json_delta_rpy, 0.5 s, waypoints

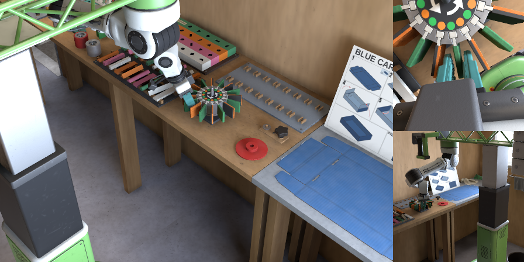R 567 114 65, 31 -14 -94, -41 -91 0, 18. Base. Camera -415 -911 1161, 53 54 -65, 70 -71 -1

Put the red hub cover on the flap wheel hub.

{"arm": {"position": {"x": 3.5, "y": -3.5, "z": 30.0}, "rotation": {"roll": -0.4, "pitch": 0.4, "yaw": 0.0}}, "base": {"forward": 0.1, "left": -0.1, "turn_left": 0.0}}
